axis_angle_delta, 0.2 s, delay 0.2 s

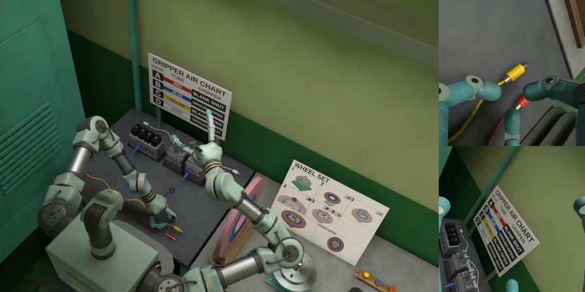R 484 -18 590, 66 75 -7, 75 -64 13, 142, tips 0 -82 147, 71 41 147, -71 41 147. L 409 40 42, 5 -61 -79, 7 -78 62, 28, tips 0 22 132, 19 -11 133, -19 -11 133. Base. Camera -321 -472 1637, 58 27 -77, 52 -85 9

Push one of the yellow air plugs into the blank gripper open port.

right position: 0.0 0.0 0.0; rotation: -0.56 0.80 -0.20 0.1
left position: 0.1 -0.7 -0.7; gripper: 2.8; thumb: 0.0 0.0 0.0; index: 0.1 0.1 0.0; middle: 0.0 0.0 0.0
base: 0.0 0.0 0.0
